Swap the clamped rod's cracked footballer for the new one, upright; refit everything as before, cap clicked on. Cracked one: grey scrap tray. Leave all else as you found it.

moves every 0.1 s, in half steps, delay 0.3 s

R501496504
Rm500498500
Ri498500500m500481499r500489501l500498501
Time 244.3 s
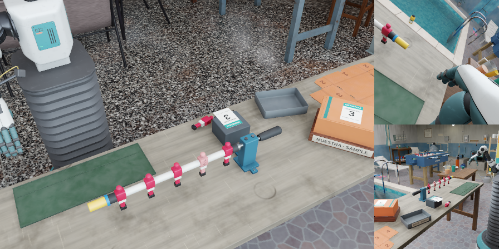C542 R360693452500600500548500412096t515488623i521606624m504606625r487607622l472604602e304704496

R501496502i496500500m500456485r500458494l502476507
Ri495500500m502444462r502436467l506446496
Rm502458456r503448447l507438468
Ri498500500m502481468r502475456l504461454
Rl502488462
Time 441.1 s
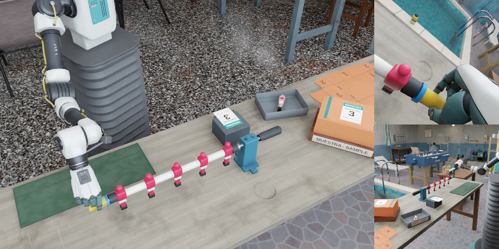C542 R423734422497600499545500411010t509530623i517566625m506545563r490543556l478541551e381696516

R512494508
R501494502
R493494498
R488494495
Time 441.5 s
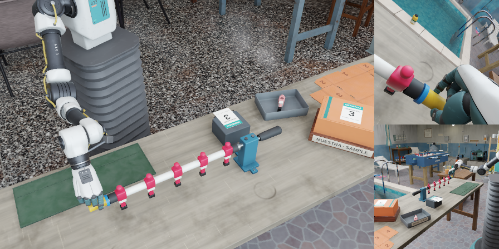C542 R423734422497600499545500411010t507530623i517566625m506545563r490543556l478541551e381696516

R489494496
hold
Rt504528489i501472488
hold
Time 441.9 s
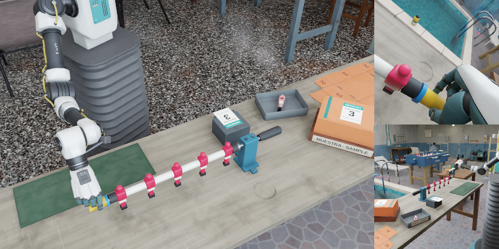C542 R422734421499600500546500411011t511529624i519566625m506545563r490543556l478541551e379695515

hold
R494494500t502515495i500485495
R492494499t501500500i500499500
Rt500498500i500502500
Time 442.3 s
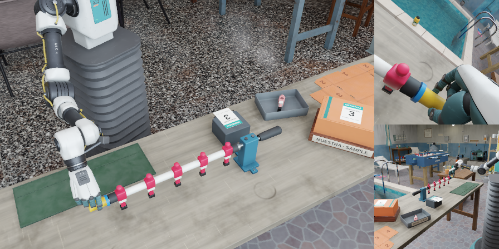C542 R422734421499600500546500411011t512529624i519566625m506545563r490543556l478541551e379695515

R492490499t499496500i500504500
R494474500t499488500i500511500m500499503r500499502l500499502
R497456503t501476500i498524500m500499506r500497503l500499504
R494438505499500498500t502468500i497532499m500500507r500499505l500499503
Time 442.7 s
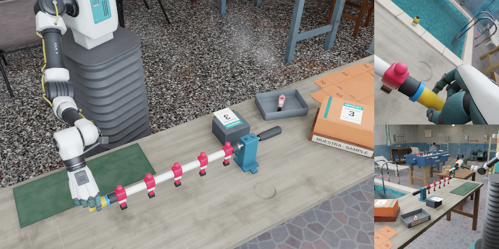C542 R421734420499600500546500411015t513527624i519568626m506545563r490543556l478541551e378695515

R487430506t502471499i497527498m500500506r500499503l501499505
R472430510500500497500t502483498m500500506r500500502
R459434516t501493499r500501504l501499504
R448438522i499501499r500501504l500500502
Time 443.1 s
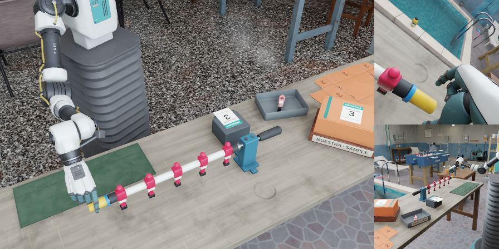C542 R419724420500600499546500411063t514495624i517601625m506544570r490541560l478540555e375694513

R447440524l500500502
R454450520r500499502l500500501
R467464517
R485480510
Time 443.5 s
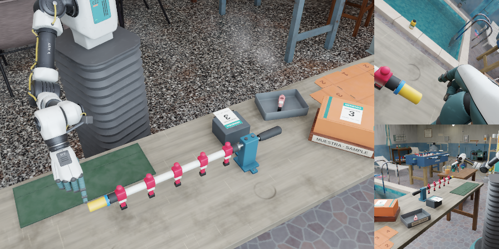C542 R410712423501600499546499411070t515488623i515602625m506544574r490542564l479539559e363692512

R494490505r500499501
hold
hold
hold
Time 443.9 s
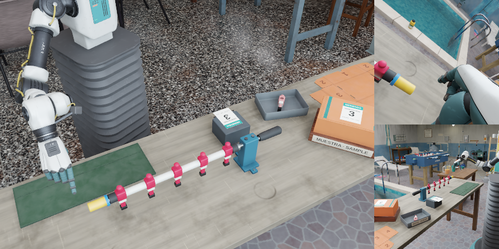C542 R406708425500600500546499411069t515488623i515601625m506544574r490541566l479539560e357690511

hold
hold
hold
hold
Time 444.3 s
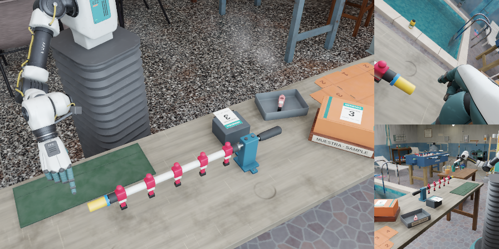C542 R406708425500600500546500411069t515488623i515601625m506544574r490540566l479539560e357690511

hold
hold
hold
hold
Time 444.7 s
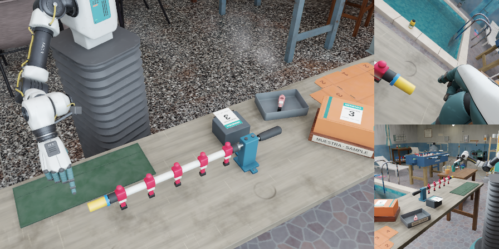C542 R406708425500600500546500411069t515488623i515601625m506544574r490540566l479539560e357690511

hold
hold
hold
hold
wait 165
done
